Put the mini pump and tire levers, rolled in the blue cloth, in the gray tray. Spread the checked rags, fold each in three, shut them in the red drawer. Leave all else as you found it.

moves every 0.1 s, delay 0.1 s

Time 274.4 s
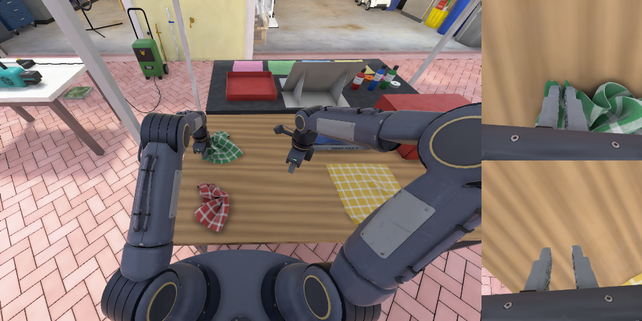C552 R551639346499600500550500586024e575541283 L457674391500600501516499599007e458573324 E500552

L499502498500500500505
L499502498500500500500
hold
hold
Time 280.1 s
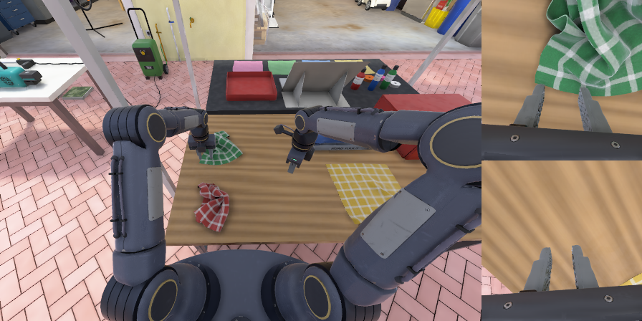C552 R551639346499600500550500586024e575541283 L461666382500600500600500501041e447563318 E500552

L500512498500511500500
L500514499500504500500
L501513499
L500510499
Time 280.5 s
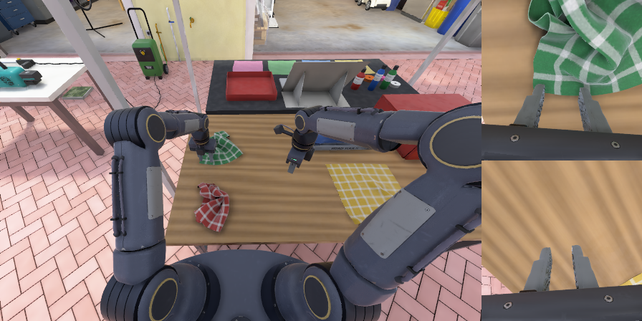C552 R551639346500600500550500586024e575541283 L461670382500600500599500484041e446566320 E500552

L500505499501500500500
hold
hold
hold
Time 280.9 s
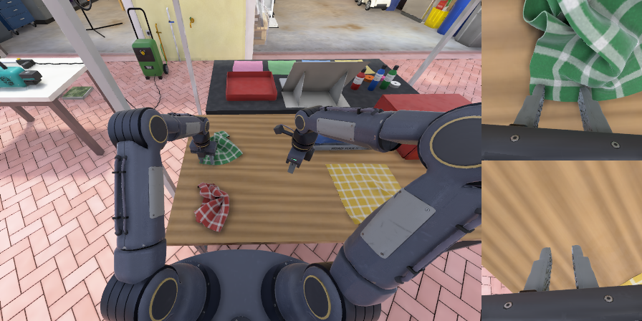C552 R551639346499600500550500586024e575541283 L461673382500600500599500484041e447567321 E500552

L500501499
L500502499
L499504499
L499505499
hold
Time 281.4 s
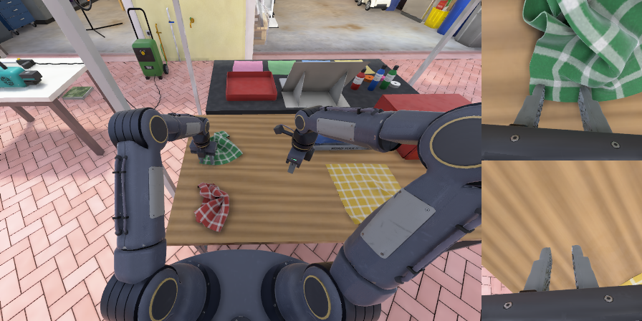C552 R551639346499600500550500586024e575541283 L461674382500600500599500484041e447567321 E500552

hold
hold
L499504499
hold
hold
L499504499500500500497
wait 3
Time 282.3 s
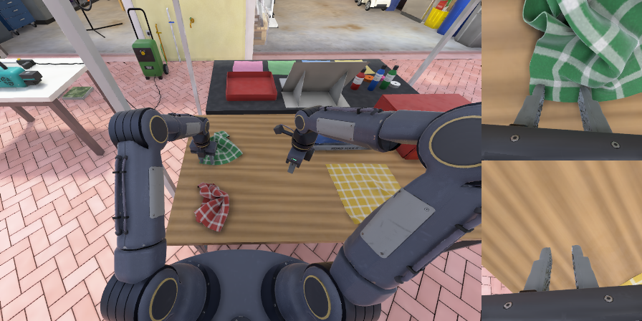C552 R551639347499600500550500586024e575541283 L461674382500600500599500484041e447567321 E500552

L499503499
hold
L500504498500500500496
hold
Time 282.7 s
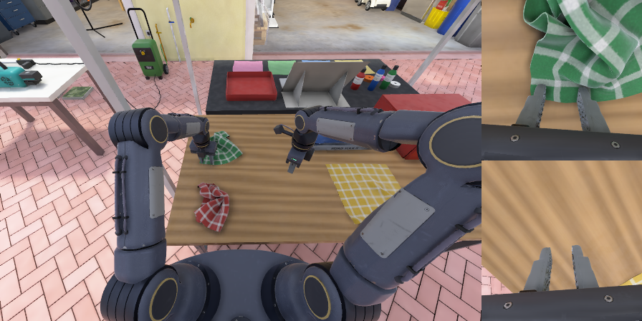C552 R551639347499600500550500586024e575541283 L461674382500600500599500484034e447567321 E500552

hold
hold
L500504498499500500497
L500504498499500500497
hold
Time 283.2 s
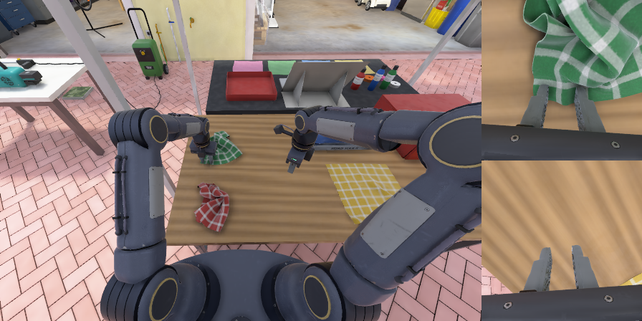C552 R551639347499600500550500586024e575541283 L461674382500600500599500484031e447567321 E500552

hold
L499504498500500500495
hold
hold
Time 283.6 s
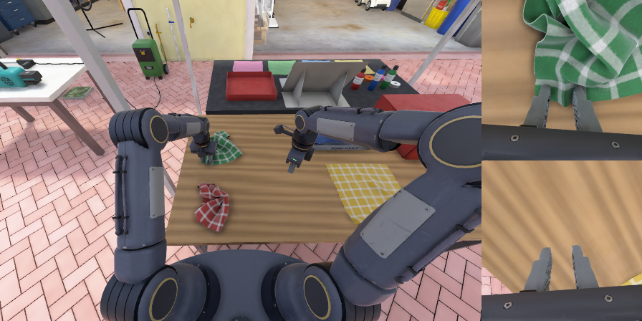C552 R551639347499600500550500586024e575541283 L461674382500600500599500484027e447568321 E500552

hold
L499504498500500500497
hold
hold
L500504498499500500500
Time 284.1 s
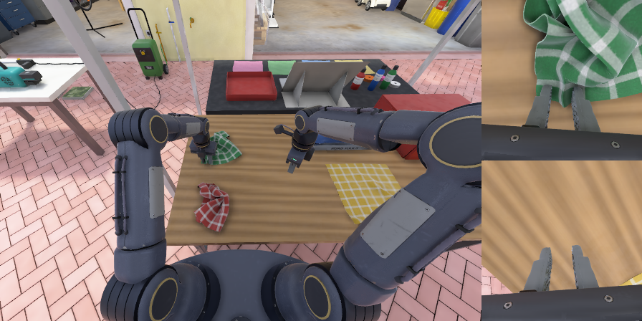C552 R551639347499600500550500586024e575541283 L461674382500600501599500484024e447567321 E500552

L500504498499500500496
hold
hold
hold
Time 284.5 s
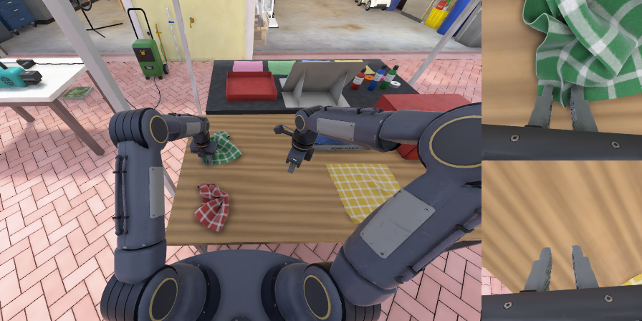C552 R551639347499600500550500586024e575541283 L461674382500600500599500484020e447568321 E500552

L499504498500500500496
hold
hold
hold
L499505498499500500496
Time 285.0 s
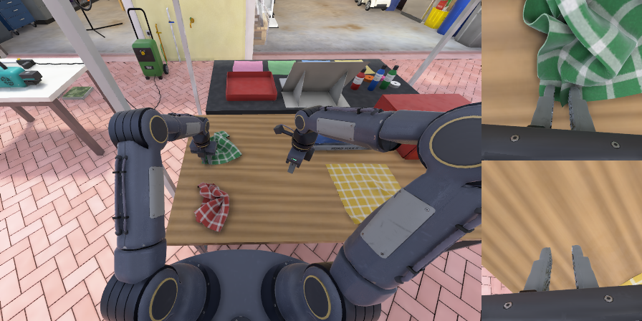C552 R551639347499600500550500586024e575541283 L461674382500600500599500484017e447567321 E500552

hold
L500504498
L500504498500500500500
L500504498500500500497
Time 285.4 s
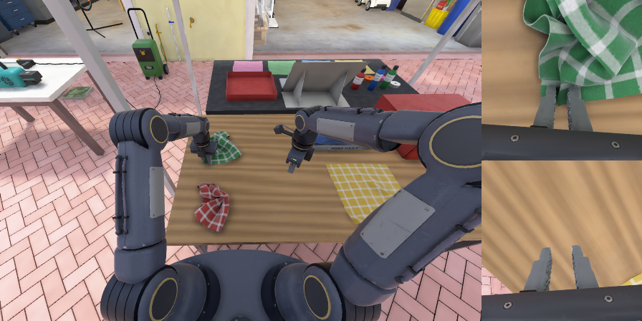C552 R551639347499600500550500586024e575541283 L461674382500600500599500484013e447568321 E500552

L499504498500500500506
hold
hold
L499505498500500500506
hold
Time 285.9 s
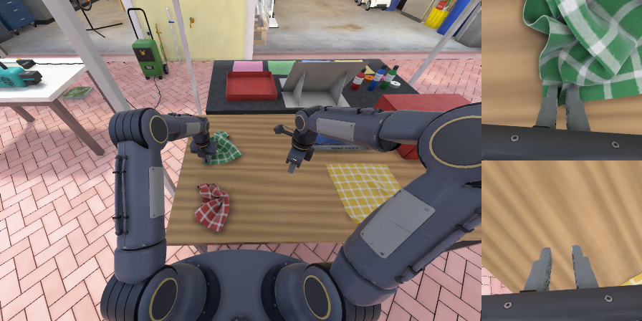C552 R551639347499600500550500586024e575541283 L461674382500600500599500484010e447568321 E500552

L499504498
hold
L499504498499500500505
hold
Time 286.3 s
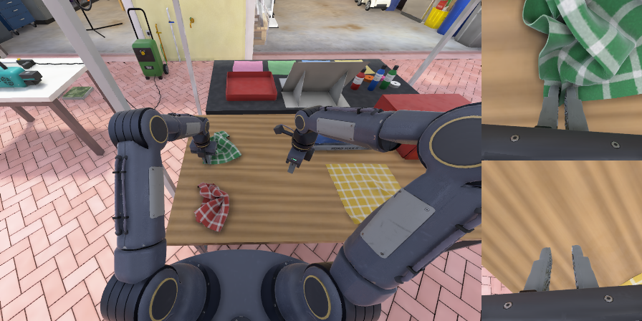C552 R551639347499600500550500586024e575541283 L461674382500600501599500484004e446567321 E500552

hold
L499504498500500500490
hold
L498505498
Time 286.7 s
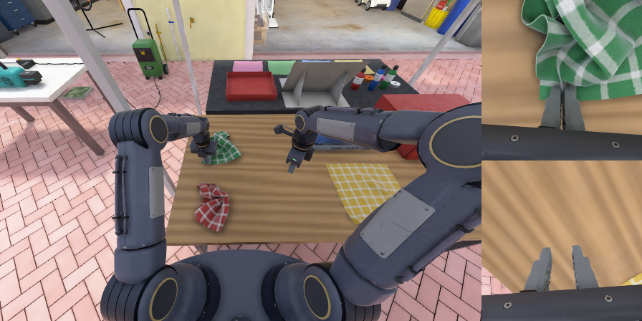C552 R551639347499600500550500586024e575541283 L461674382500600500599500484003e446568321 E500552

hold
L498504498
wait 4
L498505498
hold
hold
L498500498
L499495498
L500488498
L501480498
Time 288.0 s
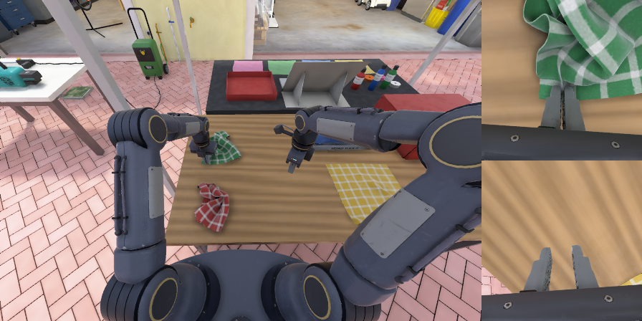C552 R551639346500600500550500586024e575541283 L461673382500600500599500484002e446567320 E500552

L502475499500500501500
L503474499
L503471499
L503469498
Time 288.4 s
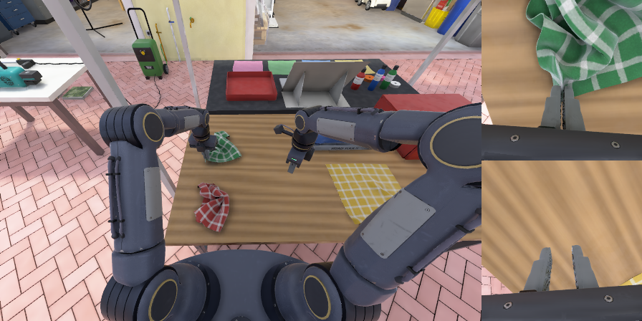C552 R551639346499600500550500586024e575541283 L462663382499600500599501484002e447563317 E500552

L505465499
L507463499
L508460498
L509458498
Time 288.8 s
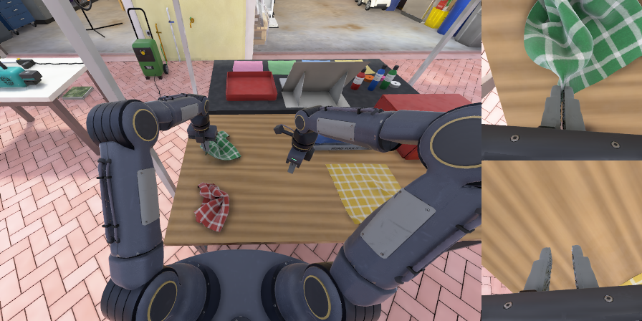C552 R551639346500600500550500586024e575541283 L464648381499600500599501484002e447557313 E500552

L510457498
L512455498
L512457497
L513456497
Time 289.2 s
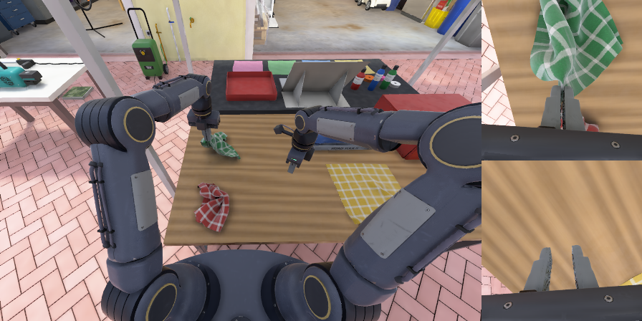C552 R551639346500600500550500586024e575541283 L469631381499600500599501484002e448553308 E500552

L513459497
L513460497
L514462497
L515465496
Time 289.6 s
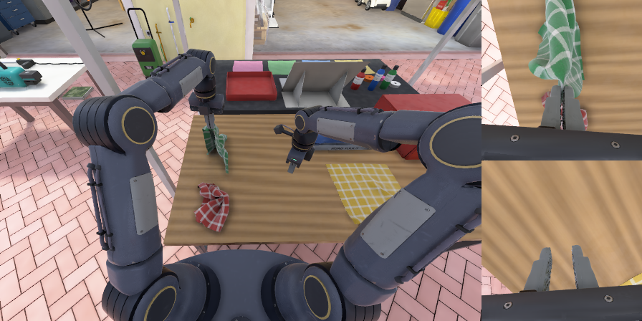C552 R551639346500600500550500586024e575541283 L474614380499600500599501484002e451550305 E500552

R501499499 L516469495500499500500
R502499499 L517471494500498500500
R504499499 L519473491500497500500
R507500499 L520475488500497500500
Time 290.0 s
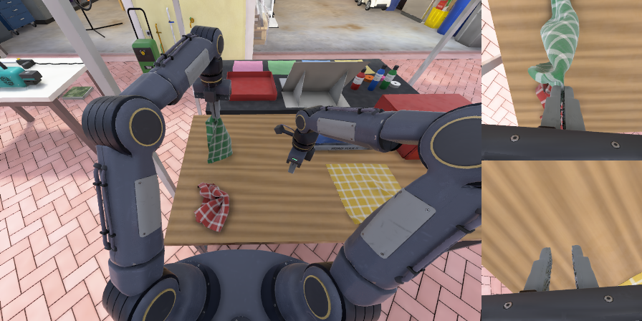C552 R551639346499600500550500586024e575541283 L481601378499600500599501486002e455549304 E500552

R510500499 L522475485500497499500
R513499499 L524476482500496499500
R515499499 L526477480500496500500
R518499499 L529477477500496500500
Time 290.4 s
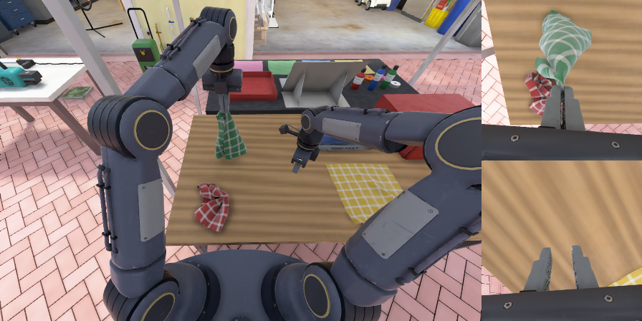C552 R556639346499600500550500586024e576541282 L491591372500600500600500491002e459548302 E500552

R519499500 L529479476500497500500
R520499500 L531480474500497500500
R521499499 L532481473499496500500
R521499499500500499500 L532483473499496500500
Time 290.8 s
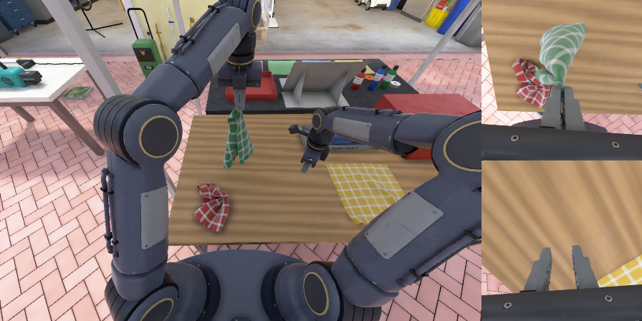C552 R564639347499600500550500586024e578541280 L503582362499600500600501496002e464546297 E500552

R516500499 L525488478500497499500
R512500499 L518491484
R505499499 L508495491
hold
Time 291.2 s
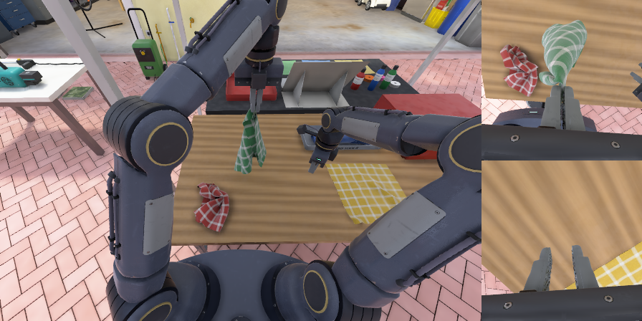C552 R571639346500600500551500586024e580541279 L513578354500600500600500499002e469545294 E500552

hold
hold
hold
hold
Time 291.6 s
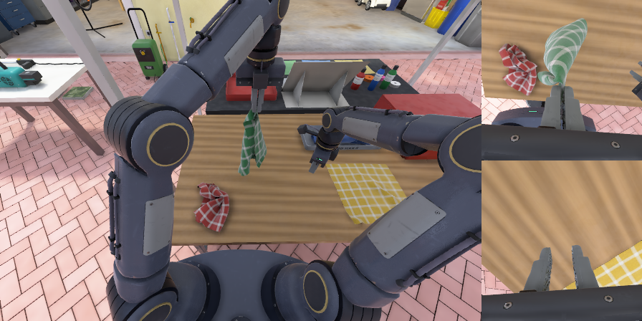C552 R571639346500600500551500586024e580541279 L513578354500600500600500499002e470545294 E500552

L498500499
hold
hold
hold
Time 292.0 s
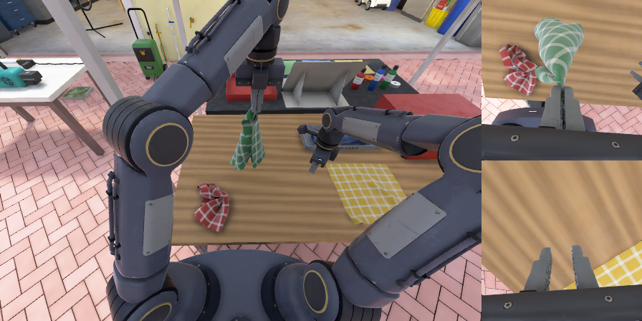C552 R571639346500600500550500586024e580541279 L513578354500600500600500499002e469544294 E500552

hold
hold
hold
hold
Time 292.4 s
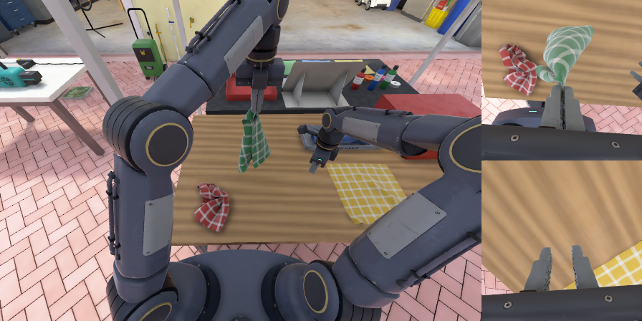C552 R571639346500600500550500586024e580541279 L513578354500600500600500499002e469544294 E500552

L499499498
hold
hold
hold
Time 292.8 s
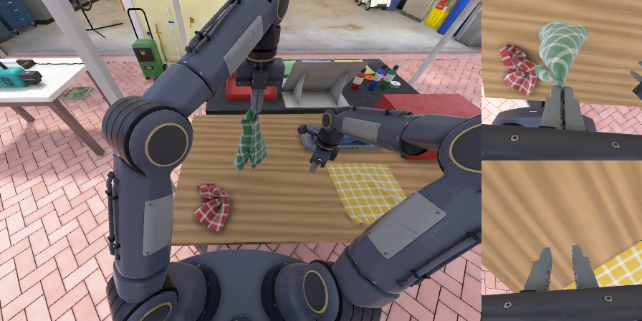C552 R571639346500600500550500586024e580541279 L513578354500600500600500499002e469544294 E500552

hold
hold
hold
hold
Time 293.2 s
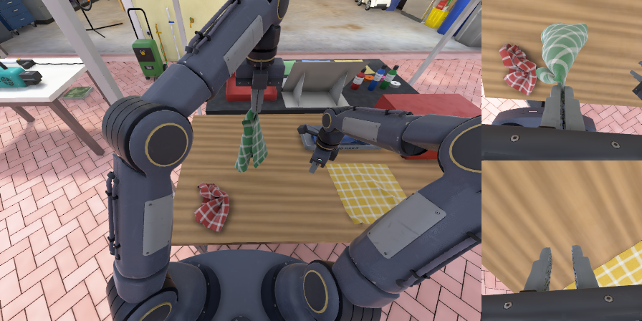C552 R571639346500600500550500586024e580541279 L513578354500600500600500499002e469544294 E500552

hold
hold
hold
hold
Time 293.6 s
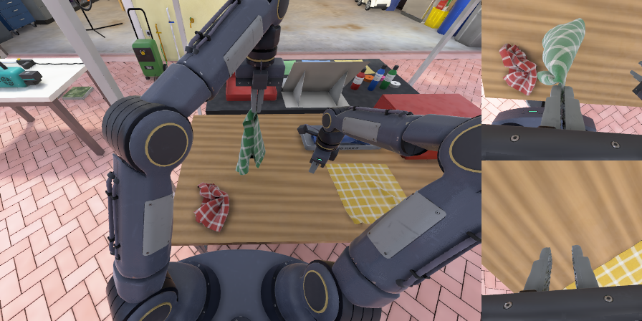C552 R571639346500600500550500586024e580541279 L513578354500600500600500499002e469544294 E500552

hold
hold
hold
hold
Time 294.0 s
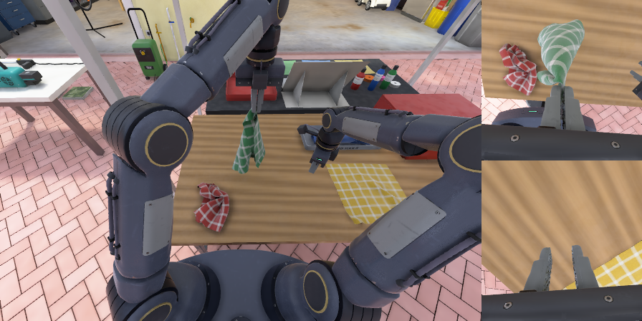C552 R571639346500600500550500586024e580541279 L513578354500600500600500499002e469544294 E500552

hold
hold
hold
hold
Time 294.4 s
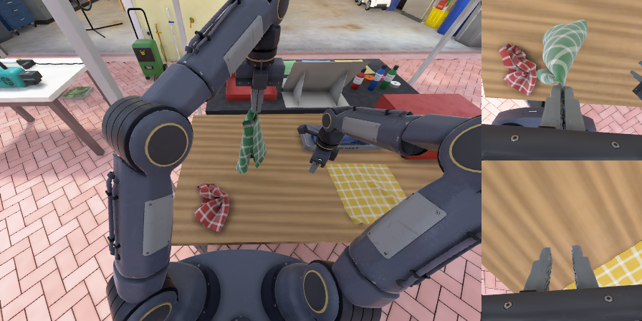C552 R571639346500600500550500586024e580541279 L513578354500600500600500499002e469544294 E500552

hold
hold
hold
hold
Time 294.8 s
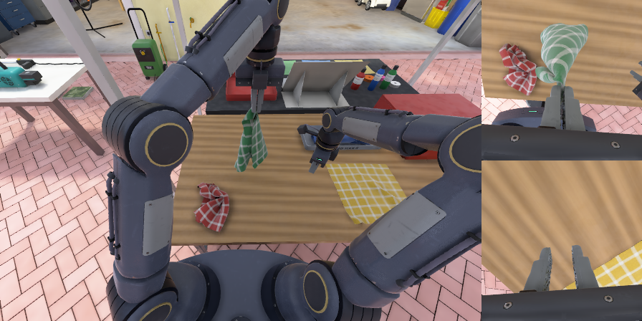C552 R571639346500600500550500586024e580541279 L513578354500600500600500499002e469544294 E500552

hold
hold
hold
hold
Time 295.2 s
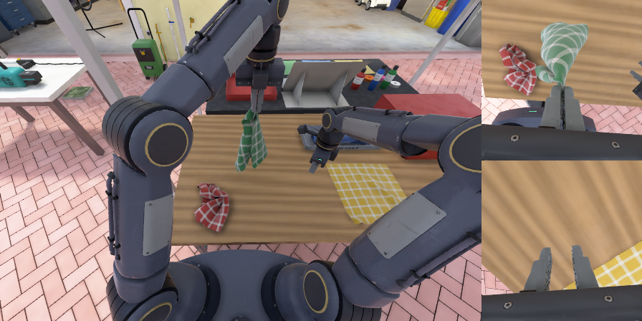C552 R571639346500600500550500586024e580541279 L513578354500600500600500499002e469544294 E500552

hold
hold
hold
hold
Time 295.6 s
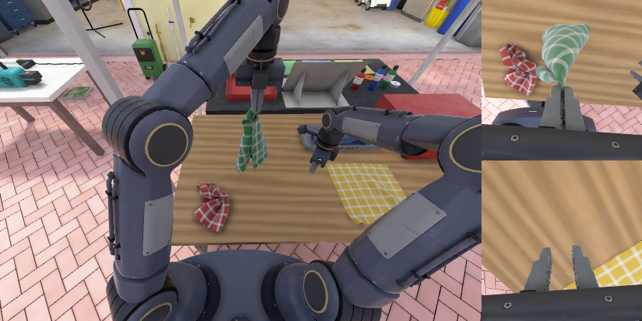C552 R571639346500600500550500586024e580541279 L513578354500600500600500499002e469544294 E500552

hold
hold
hold
hold
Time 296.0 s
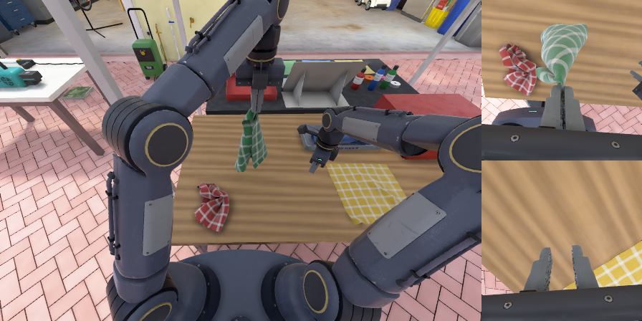C552 R571639346500600500550500586024e580541279 L513578354500600500600500499002e469544294 E500552

hold
hold
hold
hold
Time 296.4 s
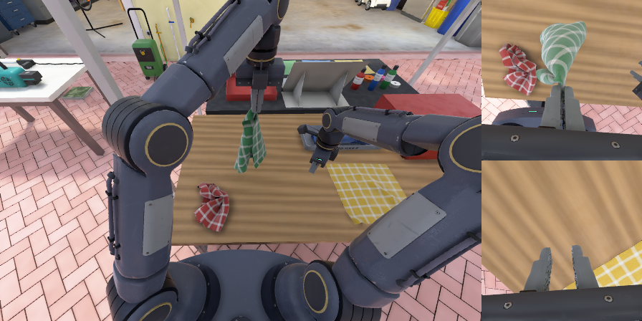C552 R571639346500600500550500586024e580541279 L513578354500600500600500499002e469544294 E500552

hold
hold
hold
hold
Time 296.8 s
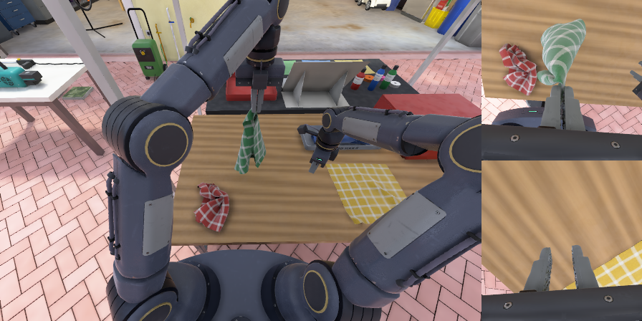C552 R571639346500600500550500586024e580541279 L513578354500600500600500499002e469544294 E500552

hold
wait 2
R497498500502500502500 L499499499500496500500
R494497500503500505503 L499499499500493500500
R491497500504500508500 L499500499500489500500
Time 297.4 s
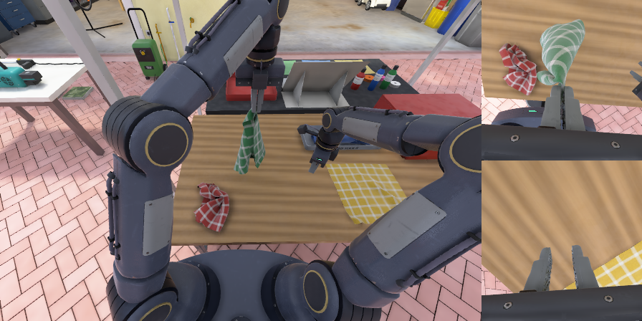C552 R570639347499600501551500586024e580541279 L513578354500600499600500501002e469544294 E500552

R489496500505500509505 L499500499500487500500
R488495500506500510500 L499499499500486500500
R487495500507500510500 L499499498500485500500
R487495500506500511500 L499499498500485500500
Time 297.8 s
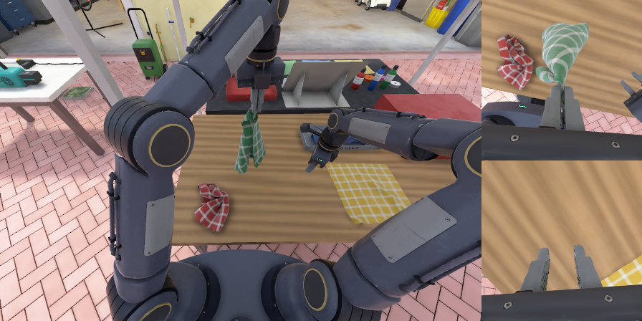C552 R566638347487599507550500586029e581540275 L513578354500600499598500518002e470545294 E500552

R487495500506500510504 L499499499501486500500
R488494500506500510500 L499499500501485500500
R488494500506500510500 L499499499500485500500
R488494500506500511500 L499500499500485500500
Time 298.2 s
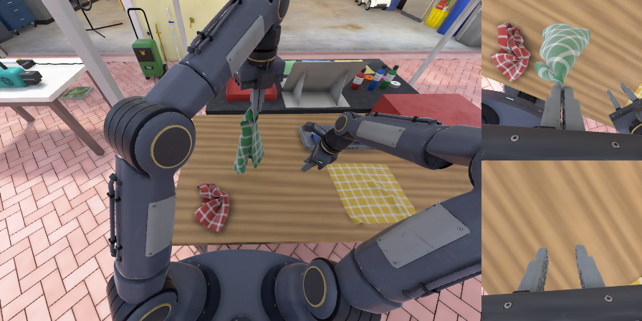C552 R562636348473595516551500586033e583540271 L513578354500600500593500538002e470544293 E500552

R488495500506500511503 L498500499500486500500
R488495500506500510500 L499499498500486500500
R487494500506500510500 L499499498500486500500
R487493501506500510500 L499499499500485500500
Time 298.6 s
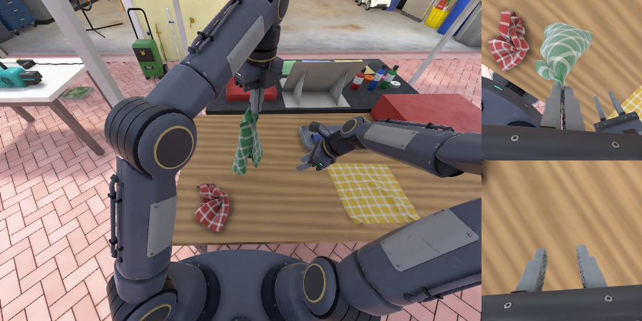C552 R557634348459588524551500586036e585539268 L513578354500600499583501556002e471544293 E500552

R488494500506500510504 L499499499500485500500
R488494500506500511500 L499499499500485500500
R488494499506500511500 L499500498500486500500
R488494499506500511500 L499500499501486500500
